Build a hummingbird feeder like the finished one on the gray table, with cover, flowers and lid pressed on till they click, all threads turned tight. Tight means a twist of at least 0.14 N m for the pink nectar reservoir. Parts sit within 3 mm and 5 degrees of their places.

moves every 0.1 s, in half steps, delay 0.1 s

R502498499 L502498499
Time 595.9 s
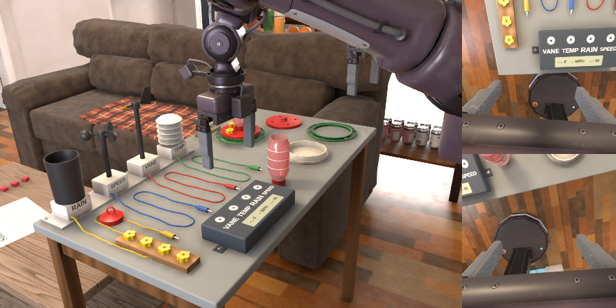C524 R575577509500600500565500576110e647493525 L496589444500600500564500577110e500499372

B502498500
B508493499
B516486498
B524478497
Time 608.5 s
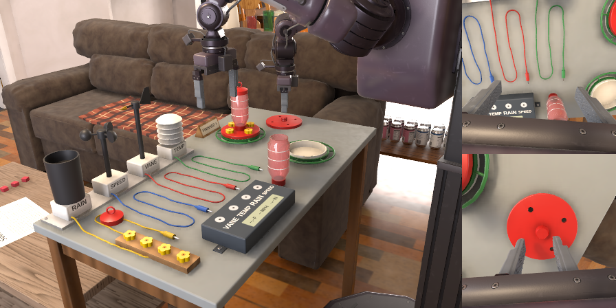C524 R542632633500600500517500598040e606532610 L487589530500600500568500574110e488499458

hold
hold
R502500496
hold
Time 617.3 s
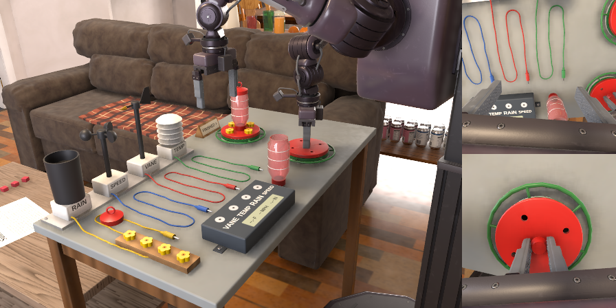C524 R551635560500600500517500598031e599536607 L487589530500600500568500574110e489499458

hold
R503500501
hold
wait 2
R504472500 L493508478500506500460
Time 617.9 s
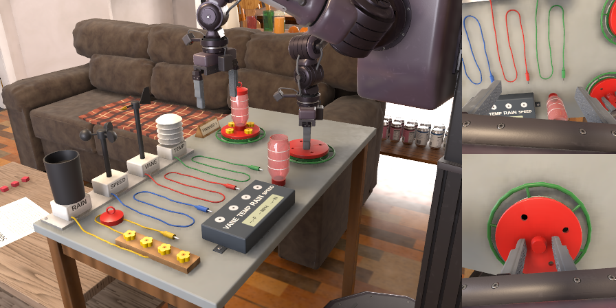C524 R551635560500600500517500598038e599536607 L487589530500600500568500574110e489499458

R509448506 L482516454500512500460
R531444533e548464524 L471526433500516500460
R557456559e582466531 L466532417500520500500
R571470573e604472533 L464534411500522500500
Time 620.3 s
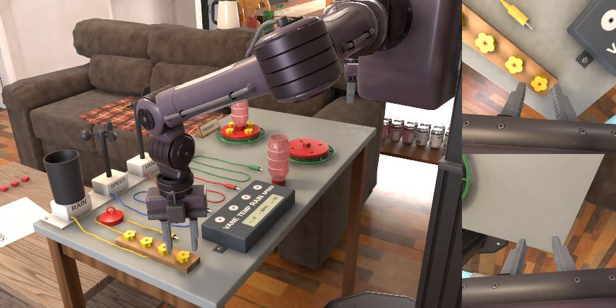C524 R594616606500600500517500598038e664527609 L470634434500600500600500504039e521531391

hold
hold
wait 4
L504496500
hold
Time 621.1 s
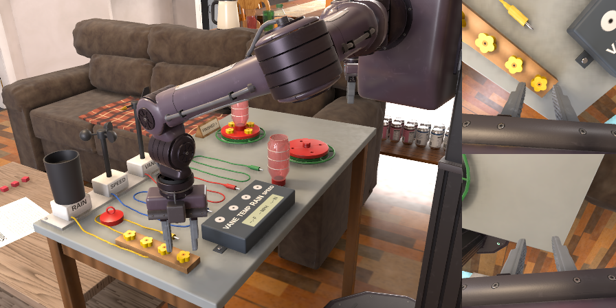C524 R594616606500600500517500598038e664527608 L470634434500600500600500504039e521531391

hold
hold
L500514500
L500528500
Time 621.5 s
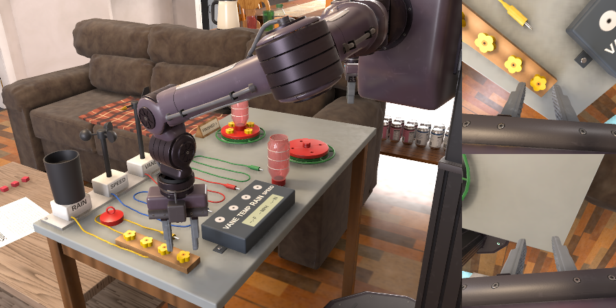C524 R594616606500600500517500598038e664527608 L471634434500600500600500504039e520531392

L503528501
L503520501
L502510499
hold
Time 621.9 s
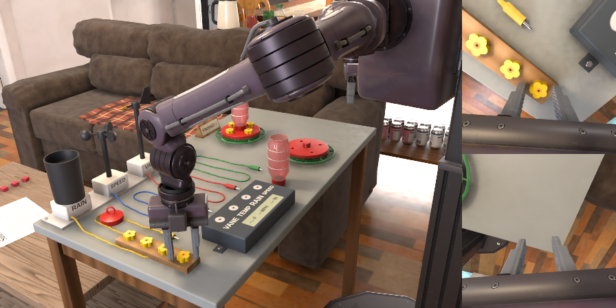C524 R594616606500600500517500598038e664527608 L471640434500600500600500504039e518531393

hold
L503498501500500500461
hold
hold
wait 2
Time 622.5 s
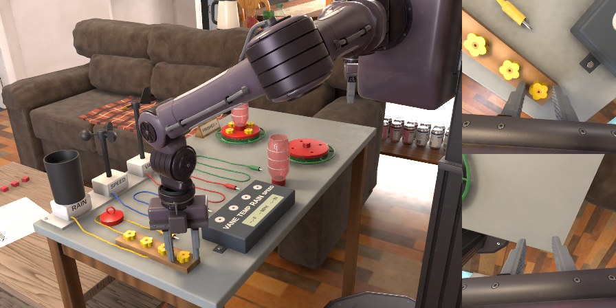C524 R594616606500600500517500598038e664527608 L471640434500600500600500504027e518531393

hold
hold
hold
L501472502
L503444508501502502500
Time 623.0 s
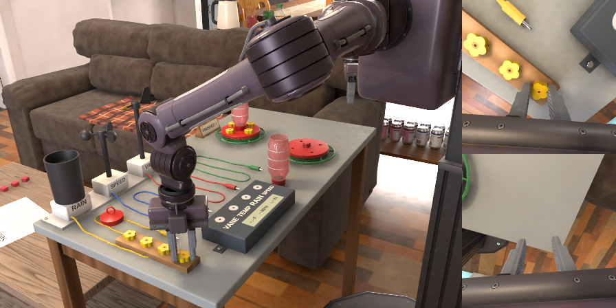C524 R594616606500600500517500598038e664527608 L470638434500600500600500504025e519531392

L509438537
L517446570500504500500
L518466595499506498500
L519488607499506498500
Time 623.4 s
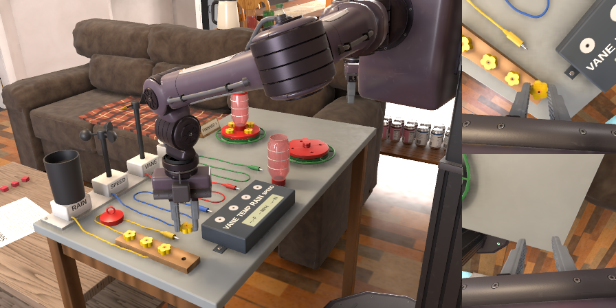C524 R594616606500600500517500598038e664527609 L473627448500600500600500501025e516531394

L521498610500504500500
L523498609500504500500
L524496608500506500500
L523496609
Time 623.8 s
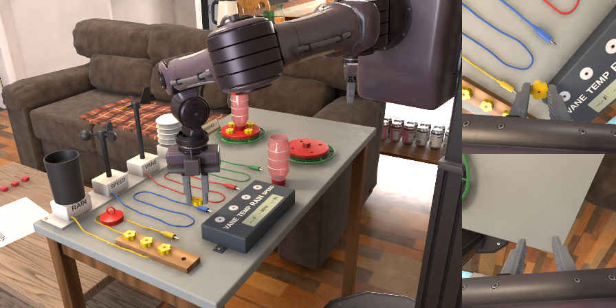C524 R594616606500600500517500598038e664527608 L477626472500600499600500497025e500532408

L523498609503504501500e435498587
L523498609503506501500
L524496608500506500500
L535498606500504500500
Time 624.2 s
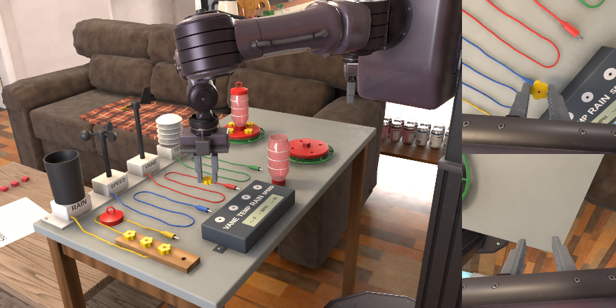C524 R594616606500600500517500598038e664527608 L482626497500600500600500494025e488532428

L544496602500504500500
L553496597500504500500e475496602
L564496592502506499500e483484606
L571496585503506501500e490486604
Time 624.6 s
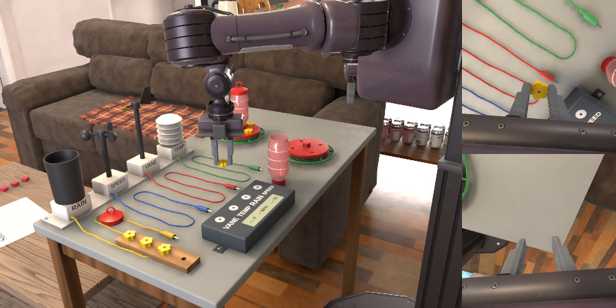C524 R594616606500600500517500598038e664527608 L493626519500600500600500490025e482531451

L579498575e498490601
Re497496502 L587498568500504500500e508488602
L591498560500506500500e512494597
L597498554500506500500e520500594
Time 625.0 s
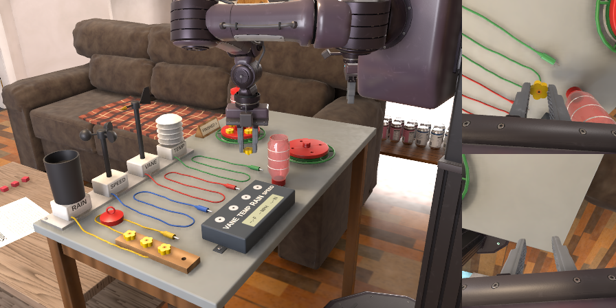C524 R594616606500600500517500598038e664526608 L512625535500600500599500487025e483529473

L598496553502504499500e532488598
L599498550502504499500e537492595
L599496550500506500500e542500592
L597496552500506500500e551502591
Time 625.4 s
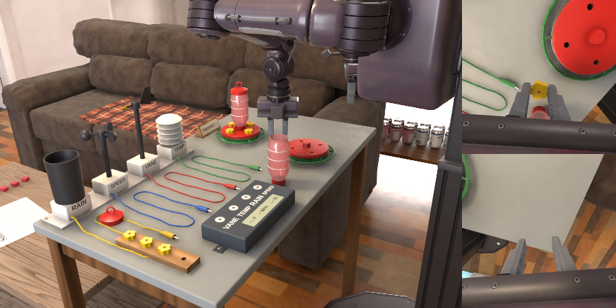C524 R594616607500600500517500598038e664527608 L531625545500600500599500484025e489528489

L597498552502504499500e562490589
R501498497e498506501 L597500552502504499500e567492583
L592506548500506500500e569506574
L582516542e566522562
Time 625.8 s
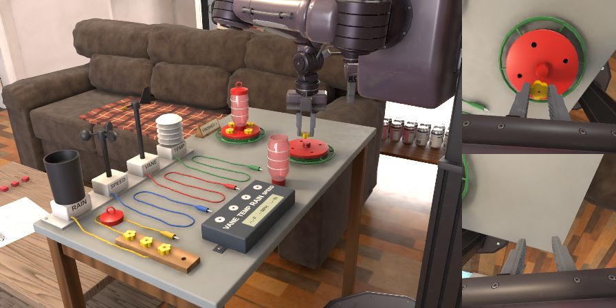C524 R594616607500600500517500598038e664527608 L555626558499600499598500479025e506528512

L555522526502502499500e544522538
L526526512
L508518502
hold
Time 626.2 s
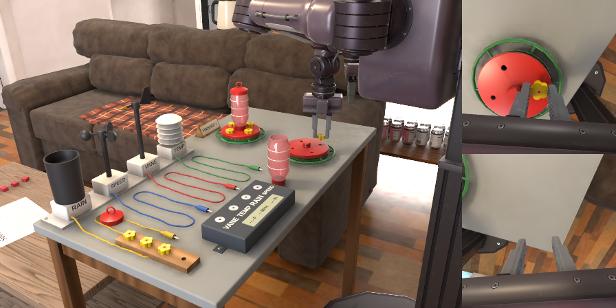C524 R594616607500600500517500598038e664527608 L563631563500600500598500478025e512532518

hold
hold
hold
hold
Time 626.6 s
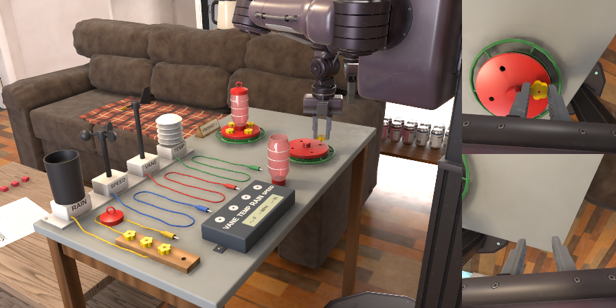C524 R594616607500600500517500598038e664527608 L563631563500600500598500478025e512532518

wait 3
L498498497
L497498495
hold
L501500497
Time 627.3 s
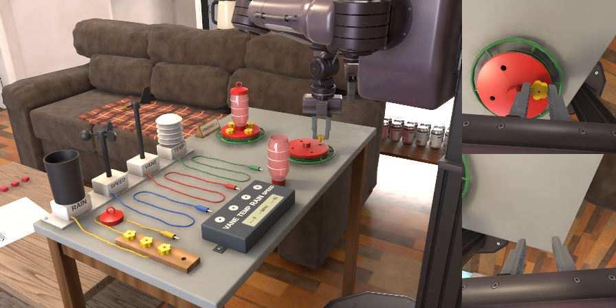C524 R594616607500600500517500598038e664527608 L562631562500600500598500478025e512532517

hold
hold
L501508497
L501518497
L501520497
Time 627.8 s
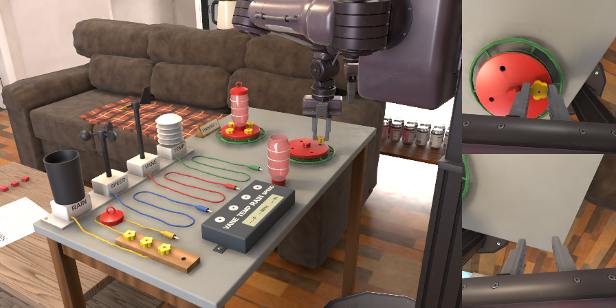C524 R594616607500600500517500598038e664527608 L562633562500600500598500478025e512533518

L499518498
L498516497
L501516497
hold
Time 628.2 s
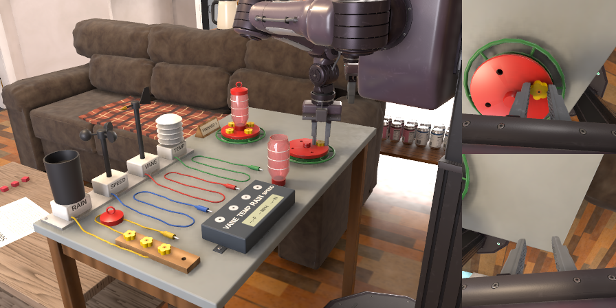C524 R594616606500600500517500598038e664527608 L562636563500600500598500478025e513534518

hold
L501504497
L501494497
L500492496
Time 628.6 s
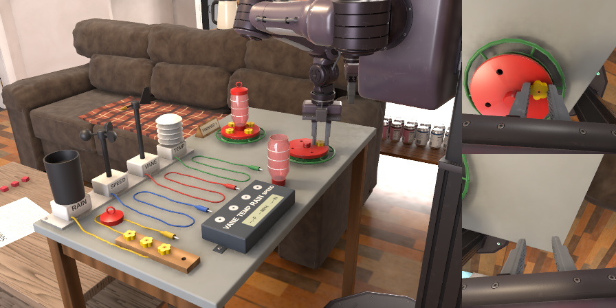C524 R594616607500600500517500598038e664527608 L562635563500600500598500478025e513535518

hold
hold
hold
hold
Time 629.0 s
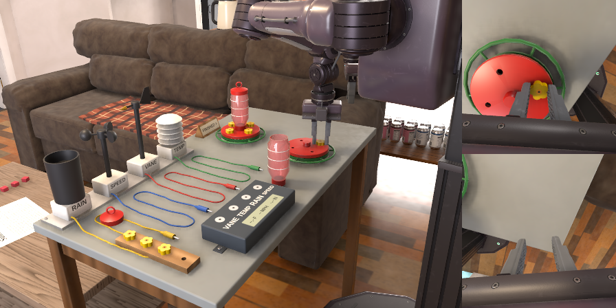C524 R594616606500600500517500598038e664527608 L562635562500600500598500478025e512534518

L500500500
L502504499500500500510
L501502497
hold
hold
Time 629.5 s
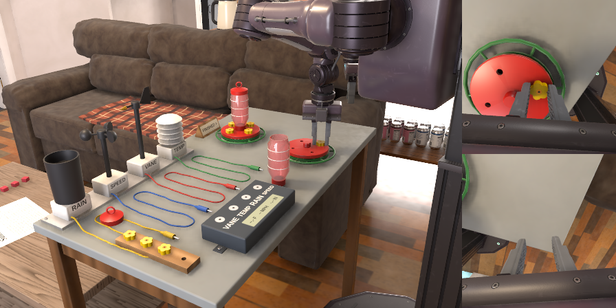C524 R594616607500600500517500598038e664527608 L562635562500600500598500478025e513535518

hold
hold
hold
hold
L500474496
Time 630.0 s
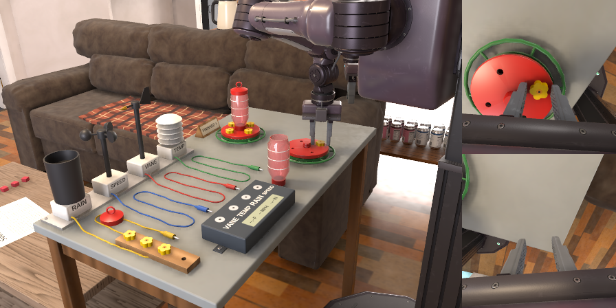C524 R594616607500600500517500598038e664527608 L562635563500600500598500478035e513535518

Re498500501 L492450491e488468493
L461454473500498500500e464466471
L429472456500496500504e440474448
L410486446500494500500
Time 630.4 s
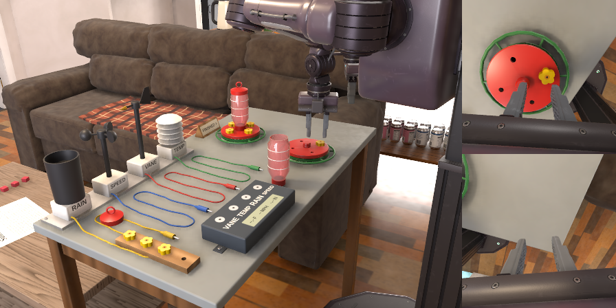C524 R594616607500600500517500598038e664528608 L554627557500600500598500480035e505528511

L406494442500494500500
L407500441
L408500442500496500500e453486423
L408500442498494501500
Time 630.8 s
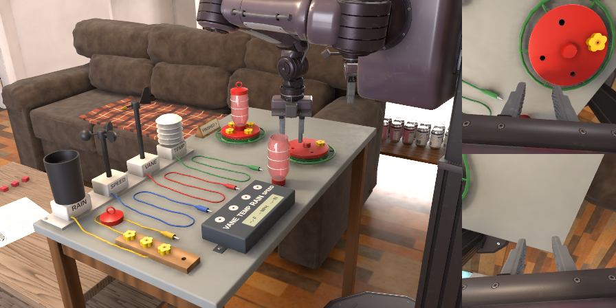C524 R594616606500600500517500598038e664527608 L533627545500600500599500484039e491525493

L408498442500494500500
L408498442500496500500
L407500441500496500500e477490420
L412500437500496500500
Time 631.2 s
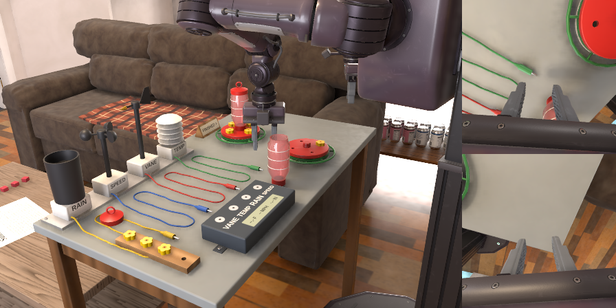C524 R594616606500600500517500598038e664527608 L513626533501600500599500487039e484523474

L415498434501494502500
L419500426498494501500
L423498421498496501500
L429500415500496500500e507496410
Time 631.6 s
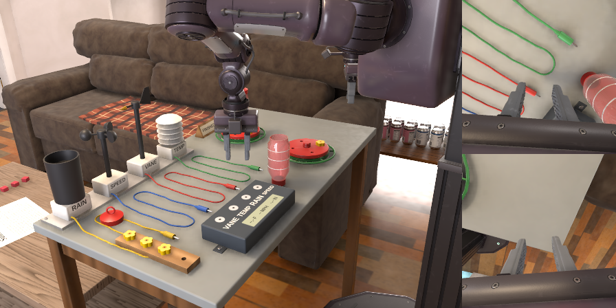C524 R594616606500600500517500598038e664527608 L495626517500600500600500491039e482523453

L437500412500494500500e512508404
L443498408500494500500e519522404
L449498402
L455498400499496503500
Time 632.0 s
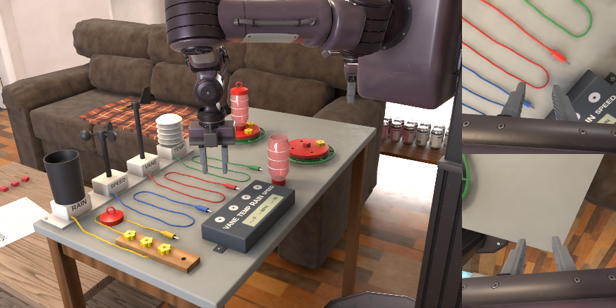C524 R594616606500600500517500598038e664527608 L482626497501600500600499494039e487525430

L460500400499494503500
L461500399500494500500
L463500398500494500500
L464498400
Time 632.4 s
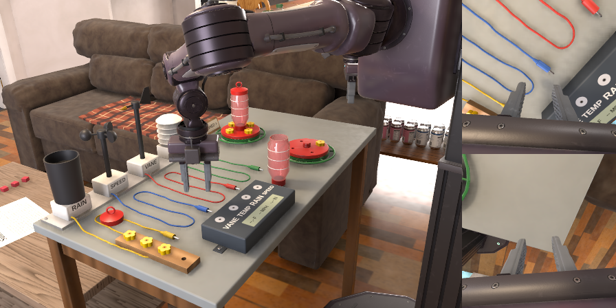C524 R594616606500600500517500598038e664527608 L473626475500600501600500499039e498530411

L461498399498496501500
L461500399498494501500
L462502401500494500500
L467512407500496500500
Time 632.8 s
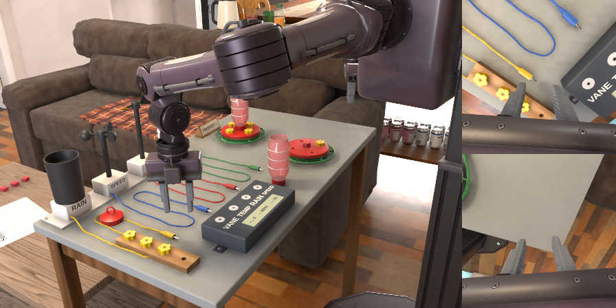C524 R594616606500600500517500598038e664527608 L466627455500600500600500502039e507533401

L473526420498496501500
L482532450
L492530477
L498516494
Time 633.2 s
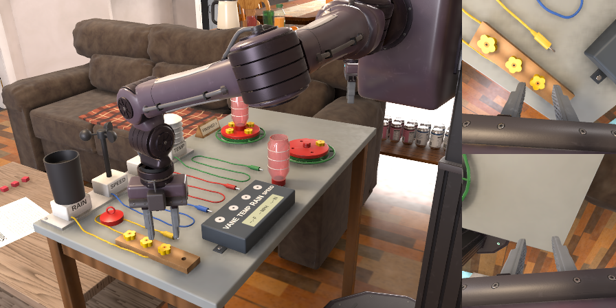C524 R594616606500600500517500598038e664527608 L460633441500600500600500504039e512535397

L502504499
hold
hold
hold
hold
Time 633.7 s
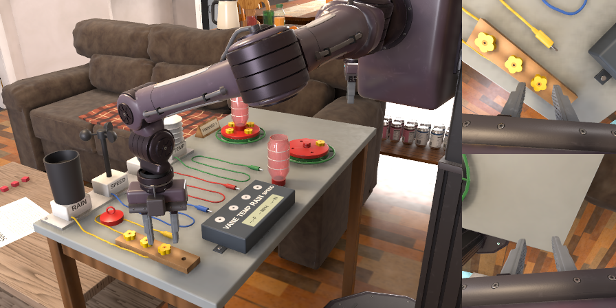C524 R594616606500600500517500598038e664527608 L460634441500600500600500504039e512535397

hold
hold
L504498502
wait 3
L502510499
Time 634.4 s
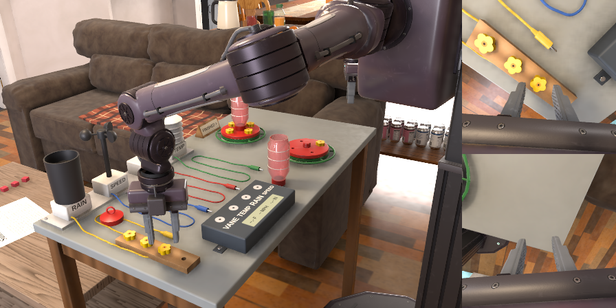C524 R594616606500600500517500598038e664527608 L460634441500600500600500504039e512535397

L500524500
L500526500
L502520499
L503510498
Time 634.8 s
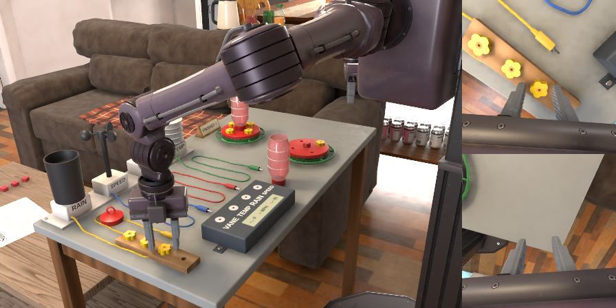C524 R594616606500600500517500598038e664527608 L460639441500600500600500504039e509534399

hold
hold
L503498501500500500461
hold
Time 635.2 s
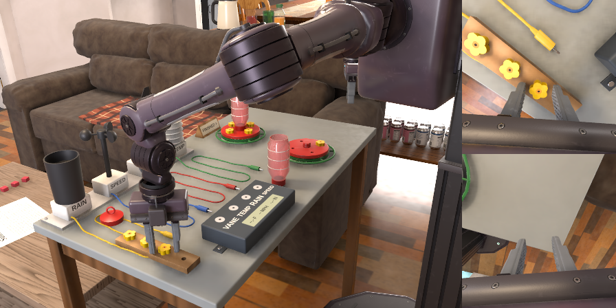C524 R594616606500600500517500598038e664527608 L460640441500600500600500504039e509534399

hold
hold
hold
hold
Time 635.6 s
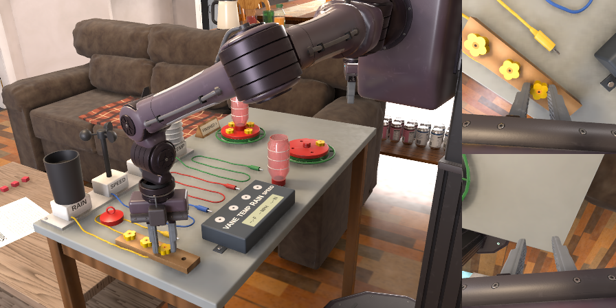C524 R594616606500600500517500598038e664527608 L460640441500600500600500504025e509534399

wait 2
L501470502
L505444508
L520436535
L534446564
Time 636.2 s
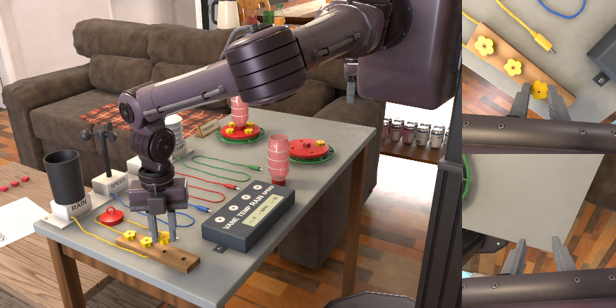C524 R594616606500600500517500598038e664527608 L462631444500600500600500504025e512534397

L542466587
L548488600
L550498601
L552498600
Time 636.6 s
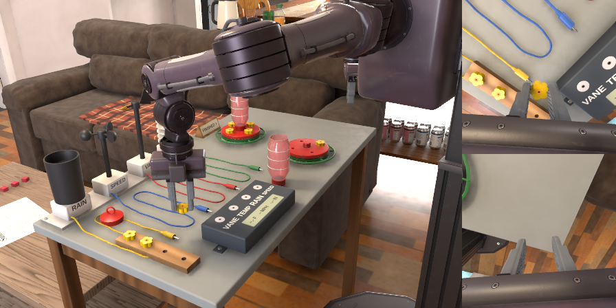C524 R594616606500600500517500598038e664527608 L471626465500600499600500504025e504532404

L552496600
L550496601
Re496500500 L550498601e445484585
L552498600e448486593
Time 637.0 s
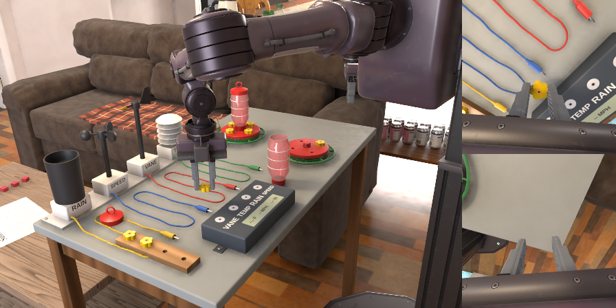C524 R594616606500600500517500598038e664527608 L482626487500600500600500504025e492530420

L554496599e456488597
L559498595e463492605
L561496594e471496607
L564496592e479498608
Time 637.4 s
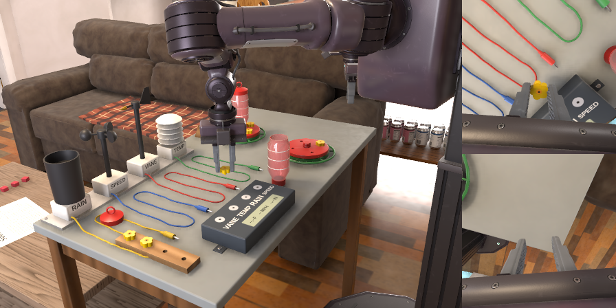C524 R594616606500600500517500598038e664527608 L494626509500600499600500504025e483528442

L566498588e488504607
L570498586e498504611
L573498584e505504608
L575496583
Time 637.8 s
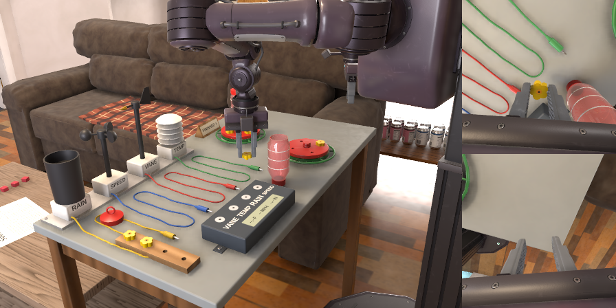C524 R594616607500600500517500598038e664527608 L509625529500600499600500504025e482528467

L575498580
L578496581e533496607
L579498578e541482604
L577496579e549490599
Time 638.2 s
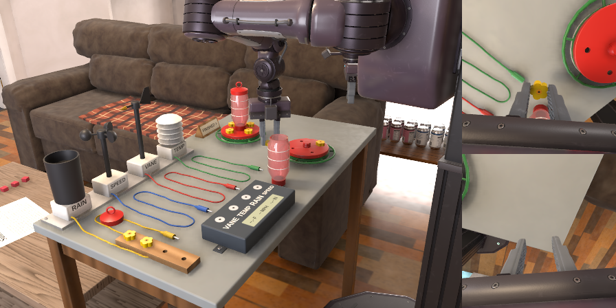C524 R594616607500600500517500598038e664527608 L526625547500600499600500504025e489528490

L577496579e559486595
L577500576e568486592
L571506573
L564514566
